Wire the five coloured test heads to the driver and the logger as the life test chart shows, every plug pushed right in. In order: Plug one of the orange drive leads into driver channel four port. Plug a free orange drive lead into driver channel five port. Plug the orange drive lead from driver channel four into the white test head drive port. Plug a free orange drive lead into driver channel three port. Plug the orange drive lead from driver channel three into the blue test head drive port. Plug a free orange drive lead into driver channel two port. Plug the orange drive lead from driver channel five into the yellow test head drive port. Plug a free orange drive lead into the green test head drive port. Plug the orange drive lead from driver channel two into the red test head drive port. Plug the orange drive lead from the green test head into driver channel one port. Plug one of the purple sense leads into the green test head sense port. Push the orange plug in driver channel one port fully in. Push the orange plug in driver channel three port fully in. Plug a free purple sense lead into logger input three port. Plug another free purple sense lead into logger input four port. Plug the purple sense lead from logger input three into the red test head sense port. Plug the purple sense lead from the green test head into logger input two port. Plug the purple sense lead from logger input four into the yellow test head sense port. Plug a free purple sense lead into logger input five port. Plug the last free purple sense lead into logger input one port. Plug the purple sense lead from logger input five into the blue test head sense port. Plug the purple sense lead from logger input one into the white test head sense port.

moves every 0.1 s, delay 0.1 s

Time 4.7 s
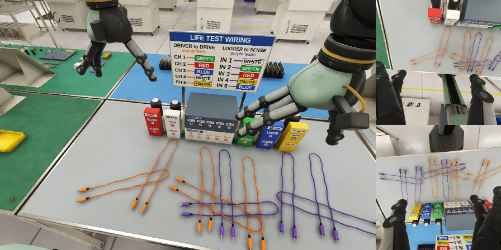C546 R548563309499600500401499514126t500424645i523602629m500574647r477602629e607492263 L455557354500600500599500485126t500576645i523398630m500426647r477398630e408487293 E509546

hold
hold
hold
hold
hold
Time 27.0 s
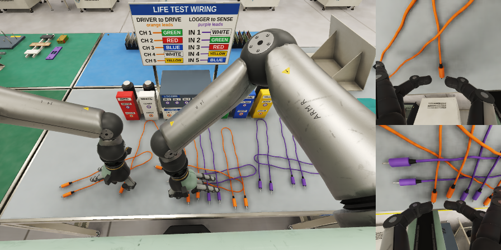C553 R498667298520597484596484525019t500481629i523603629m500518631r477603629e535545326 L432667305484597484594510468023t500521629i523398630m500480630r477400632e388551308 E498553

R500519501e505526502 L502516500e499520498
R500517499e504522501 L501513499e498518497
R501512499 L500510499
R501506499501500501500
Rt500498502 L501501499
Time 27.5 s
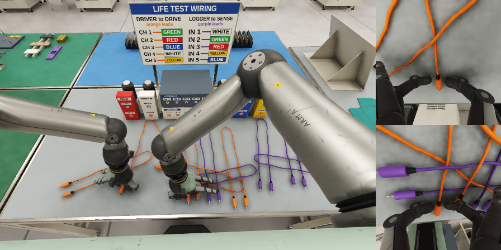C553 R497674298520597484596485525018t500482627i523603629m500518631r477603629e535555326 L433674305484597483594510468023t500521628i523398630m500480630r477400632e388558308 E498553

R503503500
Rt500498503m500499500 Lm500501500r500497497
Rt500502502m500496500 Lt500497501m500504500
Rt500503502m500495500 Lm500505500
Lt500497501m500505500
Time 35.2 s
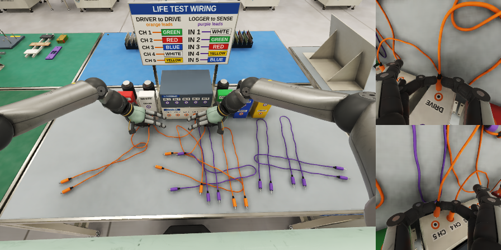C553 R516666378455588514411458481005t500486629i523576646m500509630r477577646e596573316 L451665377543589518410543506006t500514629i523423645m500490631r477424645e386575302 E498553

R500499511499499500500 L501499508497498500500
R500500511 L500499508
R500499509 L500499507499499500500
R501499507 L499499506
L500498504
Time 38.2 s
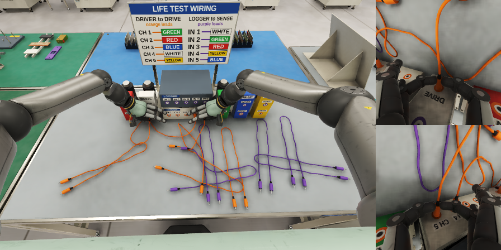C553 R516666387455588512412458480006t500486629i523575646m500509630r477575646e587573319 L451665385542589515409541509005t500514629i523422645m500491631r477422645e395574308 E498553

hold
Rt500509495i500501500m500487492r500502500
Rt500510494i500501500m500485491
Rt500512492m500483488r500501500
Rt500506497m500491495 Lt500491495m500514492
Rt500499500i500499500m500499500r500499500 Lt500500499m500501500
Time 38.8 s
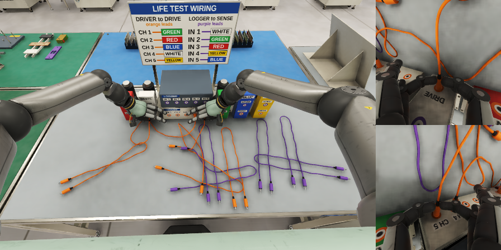C553 R516666387455588512412458480006t500486629i523577645m500509630r477578645e588573319 L451665385542589515409541509005t500514629i523422645m500491631r477422645e395574308 E498553

Rm500501500 Lt500501500m500499500
hold
Rt500499500m500501500 Lt500501500
R500500499i500502499m500502500r500502499 Lt500501500m500499500
Rt500495500i500504499m500506500r500503498 Lt500505499i500498499m500495499r500498499
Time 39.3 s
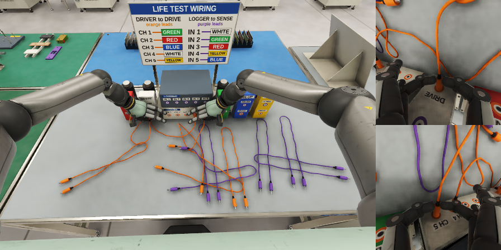C553 R516666387455588512412458480008t500484629i523576645m500510630r477577646e588573320 L451665385542589515409541509009t500515629i523422645m500489631r477422645e394574308 E498553

Rt500491500i500512494m500509500r500513493 Lt500508500i500487493m500490499r500487493
Rt500493500i500514492m500507500r500517490 Lt500506500i500482489r500486492
Rt500498500i500516490r500516490 Lt500503500i500482488m500495500r500486492
Ri500513491r500511492 Li500488491m500499500r500487491
Ri500509493r500508494 Li500492494r500489492
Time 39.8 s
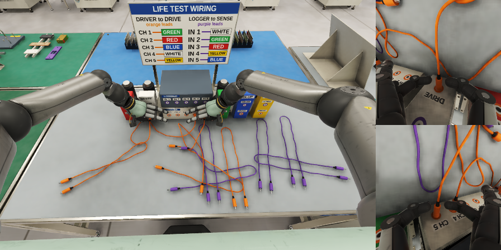C553 R516666387455588512412458480023t500477629i523591638m500519631r477593637e588573320 L451665385542589515409541509024t500522629i523406636m500480631r477409638e394574308 E498553

R502496496i500507495r500506496 L499496496t500499500i500495496r500492494
R504491491i500505496r500504497 L498492492e494494498
R506485481r500502498 L497487484
R508481469 L497482473i500499499r500499499
R507481458500496499500r500502498e529489487 L500482463500496500500i500498498r500498498
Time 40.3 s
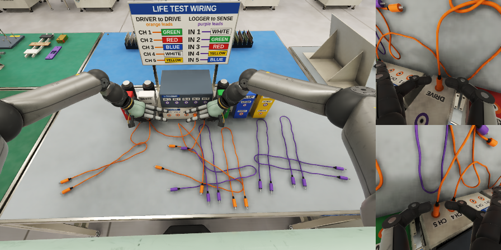C553 R517663383455588512412458480023t500479629i523602630m500519631r477601631e593571317 L450662381542590515409541509023t500521629i523399631m500480630r477399631e390572306 E498553

R504484452500489498500r500502498 L504486455500489502500
R503487454501481496500 L508489454500482504500
R505490463502474495500 L510492460499477506500
R509491472502470494500r500503498 L512496465498474507500e500500500
R512490476503469494500r500505495 L514498466498473507500e509500509
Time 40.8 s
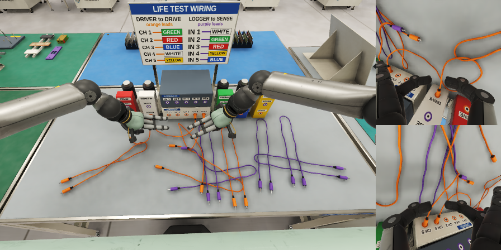C553 R520654361458591503418464456023t500479629i523602629m500519631r477598634e605565313 L452655360531592525408535485023t500521629i523399631m500480630r477399631e376571295 E498553

R515487478504468495500r500504496 L515499465497472507500i500497497
R518486479505468495500r500503497 L516499466497472507500
R519486481505469495500 L517500467497473507500e539493534
R521486482506469496500 L518501468496472507500e548478541
R522486484506469498500 L517503469495472506500e553476538
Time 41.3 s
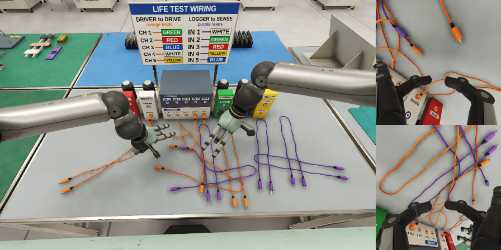C553 R529648348471595490455477414023t500479629i523602629m500519631r477602630e606555313 L460655342505595530424523439023t500521629i523399631m500480630r477399631e387571304 E498553

R523488484506469498500 L517507470494473506500e555480532
R522494484506473499500 L513512474495477505500e548490522
R520501485505480499500 L510516479497484503500e534497513
R515507488503488499500 L507517485498492501500e523500507
R507510494501495500500 L502514493499497500500e512497504
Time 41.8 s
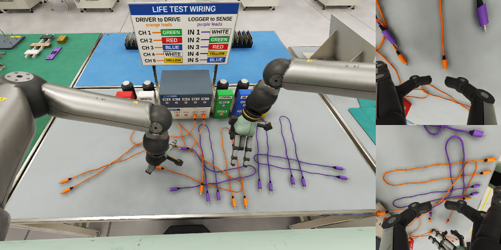C553 R541645340480597488504489401023t500479629i523602629m500519631r477602629e612549308 L467661327486597519457511411023t500521629i523399631m500480630r477399631e411563319 E498553

R502508497 L500509498
R499504499
R499500499 L499500499
hold
hold
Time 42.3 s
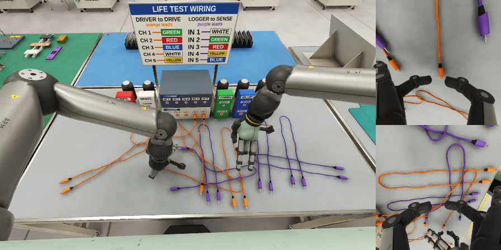C553 R544648339480597488509489401023t500479629i523602629m500519631r477602629e614550307 L468665325485597518459510409023t500521629i523399631m500480630r477399631e415563320 E498553

hold
hold
R499500501
hold
hold
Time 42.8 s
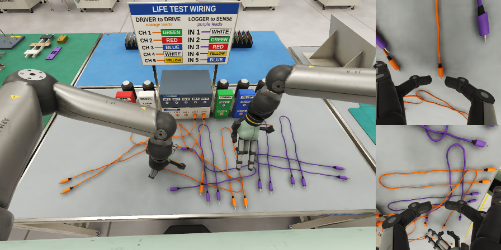C553 R544648339480597488509490401023t500479629i523602629m500519631r477602629e613550307 L468665325485597518459510409023t500521629i523399631m500480630r477399631e415563320 E498553

L499499499
R499499499
L499500499
L499506499e505498501
L500511499500499500500e510495503
L500513500e508499502
L500514499
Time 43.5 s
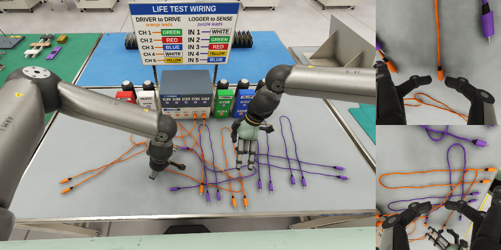C553 R544648339480597488509490401023t500479629i523602629m500519631r477602629e613550307 L468669325485597518460510409023t500521629i523399631m500480630r477399631e417562321 E498553

L499512499
L498510498
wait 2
L500500500t500499501i500498498m500502500r500498498
Lt500496500m500505500
hold
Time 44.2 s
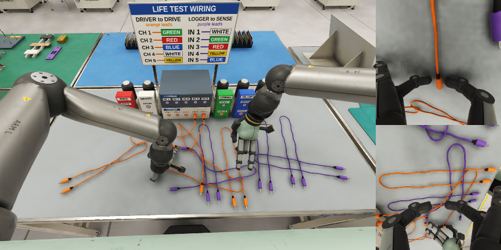C553 R544648339480597488509490401023t500479629i523602629m500519631r477602629e613550307 L468674325485597517460510409022t500521628i523399631m500481630r477399631e418565321 E498553

Lt500496500m500505500
Lm500505500
Lt500497501m500505500
Lt500497501m500505500
Lt500501500m500501500
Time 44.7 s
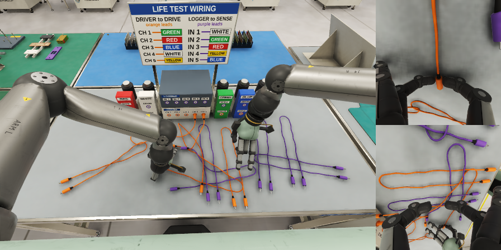C553 R544648339480597488509490401023t500479629i523602629m500519631r477602629e613550307 L468674325485597517460510409011t500516629i523400632m500488631r477400631e418565321 E498553

Lt500499498i500498498m500504497r500499499
R499499499 Lt500496497i500501501m500509494r500502501
Lt500494496i500505504m500511493r500505504
L499496498i500507505m500510495r500506505
L500491498t500493497i500507505r500505503
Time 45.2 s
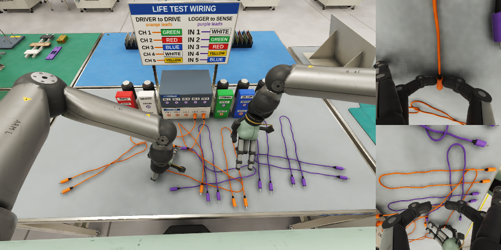C553 R544648339480597488509490401023t500479629i523602629m500519631r477602629e613550307 L468674325485597517460510409007t500515628i523402633m500491629r477404635e418565321 E498553

L500487499t500495498i500507505m500506498r500504502
L499484499t500497499i500507504m500503500r500503502
L499482499i500506504m500503499r500506504
L500483499m500504498r500506504e503483502
L500485500i500504502r500503502e505479503
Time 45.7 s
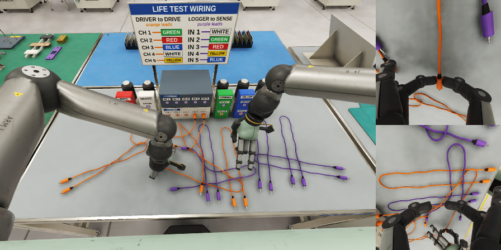C553 R544648339480597488509490401023t500479629i523602629m500519631r477602629e613550307 L468667325485597518460510409007t500515628i523413641m500490630r477411640e417561321 E498553

L500489499t500496498i500502501m500505498e504484502
L499494499e503492500
Li500501500r500499499
hold
hold
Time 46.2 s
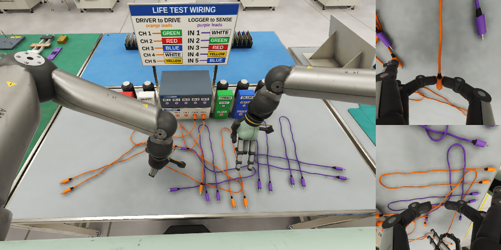C553 R544649339480597488509490401023t500479629i523602629m500519631r477602629e613551307 L468663325485597518460510409007t500515628i523416643m500490631r477414642e418554322 E498553

L499492499i500502501r500502501
L500483500t500494497i500501500m500509496
L504473504t500492496i500502501m500512494r500503501e507473501
L509466509501501500500i500502501r500503501e511463500
Re498499502 L517470519502509499500t500491495i500502501m500513493r500503502e509472499
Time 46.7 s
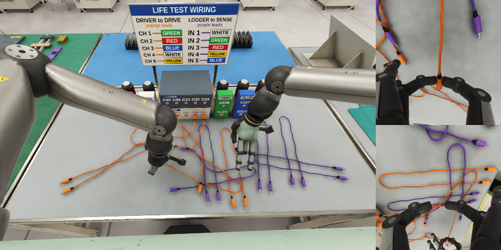C553 R544649339480597488509490401023t500479629i523602629m500519631r477602629e613551307 L469657326485597518459510409006t500515629i523419643m500491630r477416642e419548322 E498553

L524482527504518498500i500502501m500511493r500505502e505485499
L525495531506524497500t500490494i500502501m500514491e498501500
L524506530506528496500t500491495m500513493r500502501
L522511528505528494500t500489494m500515491r500501500
L521514528505528493500t500488493m500518489
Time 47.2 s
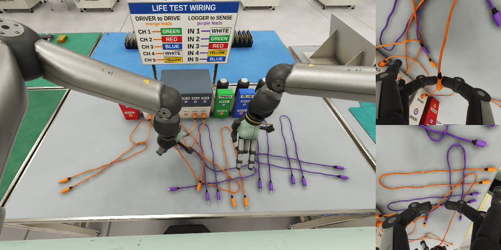C553 R543647339480597488509490401023t500479629i523602629m500519631r477602629e613549307 L482648341497596528432519430006t500515629i523421645m500491630r477422645e421541322 E498553

L520515528505528493500t500486491m500520486
L518516529504528493500t500485490m500522484e487515498
L514517531503528492500t500484489m500524482e488514498
L511518533503528491500e491515499
L506518535502526492500
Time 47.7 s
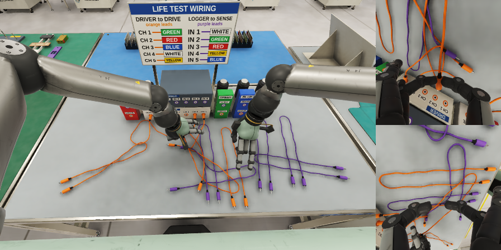C553 R544648339480597488509490401023t500479629i523602629m500519631r477602629e613549307 L493657358525592529409533475006t500514629i523422645m500491631r477422645e414549321 E498553

L502517536501523493500
L500512534501514495500
L499508528
L500503519t500485490i500501500m500524483
L500500511t500488493i500503501m500519488r500502501
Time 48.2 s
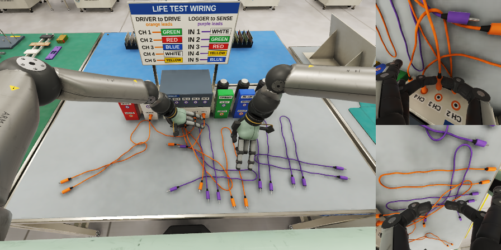C553 R544648339480597488509490401023t500479629i523602629m500519631r477602629e613549307 L496665376542588520409542506005t500514629i523422645m500491631r477422645e417557321 E498553

Lt500491495i500504501m500514492r500503502
L499499500i500501501m500513492r500502501
Li500499500r500500501
Lt500491495r500499499
hold
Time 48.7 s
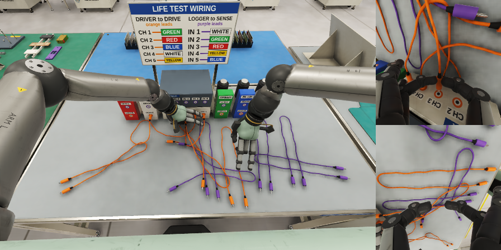C553 R544648339480597488509490401023t500479629i523602629m500519631r477602629e613549307 L496665380542588520409542505006t500514629i523424646m500491631r477424646e419558322 E498553

hold
L500500501498500500500
L500500504496500500500
L501500506496500500500
L500499508497500500500
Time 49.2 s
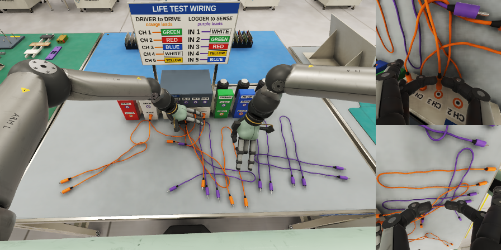C553 R544648339480597488509490401023t500479629i523602629m500519631r477602629e613549307 L496666380542589518409542504006t500514629i523424646m500491631r477424645e421558322 E498553

L500499506
L499499505
L499499504
L499498504
L499498504501501500500
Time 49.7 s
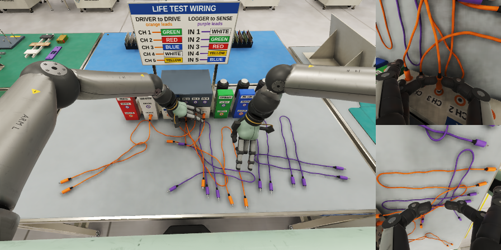C553 R544648339480597488509490401023t500479629i523602629m500519631r477602629e613549307 L496666384542589515409542503006t500514629i523424646m500491631r477424645e425560322 E498553

L499498504502502500500
L499498505503505501500t500490494i500499499m500516490r500499500
L498498507503507501500t500488493m500518488
L499497508503505501500t500486491m500520486
L499496509t500485490m500522484
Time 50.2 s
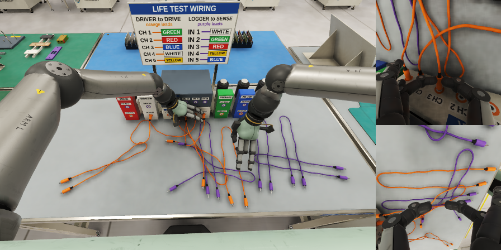C553 R544648339480597488509490401023t500479629i523602629m500519631r477602629e613549308 L496666386542590514409541510006t500514629i523423645m500491631r477423645e427560323 E498553

L499496510502501500500t500483489m500524482
L500497509m500525481
hold
L500496507
L500496504
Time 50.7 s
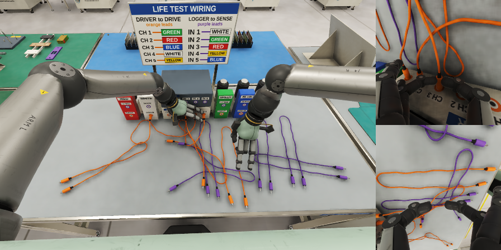C553 R544648340480597488509490401023t500479629i523602629m500519631r477602629e613549308 L496666388542590515409540513005t500514629i523423645m500491631r477422645e428560324 E498553

L500497502
L500497500
L500497498
hold
hold
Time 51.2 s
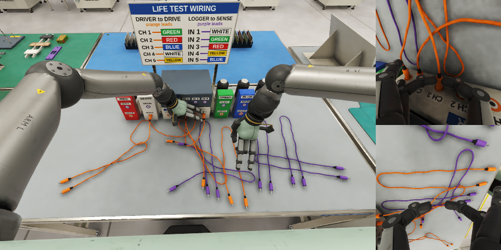C553 R544648339480597488509489401023t500479629i523602629m500519631r477602629e613549307 L496666387542590516409540513005t500514629i523423645m500491631r477422645e427559323 E498553

hold
L501498498
Lt500486491m500521485
Lt500494497m500509495
Lt500501500m500501500
Lm500499500
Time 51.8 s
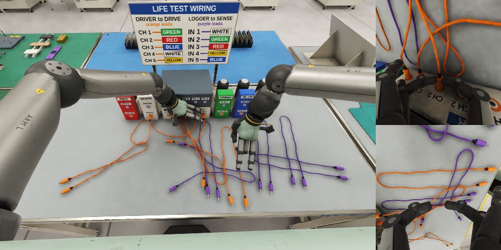C553 R544648339480597488509490401023t500479629i523602629m500519631r477602629e613549307 L496666386542590515409540513006t500515630i523423645m500491631r477422645e427559323 E498553

hold
Lt500501499m500499499
Lt500502499i500498499m500497499r500498499
Lt500506499i500492496m500492499r500492496
Lt500509500i500487493m500490500r500486492
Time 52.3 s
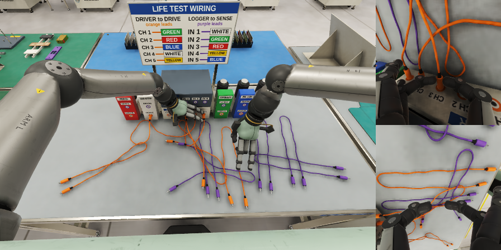C553 R544648339480597488509490401023t500479629i523602629m500519631r477602629e613549307 L496665386542589515409540513011t500517629i523422644m500488631r477422645e427559323 E498553

Lt500505500i500482490m500493500r500486492
Lt500501500m500497500r500487492
Li500489492r500490493
L498498498i500494495r500491493
R497499500 L496494494t500499500
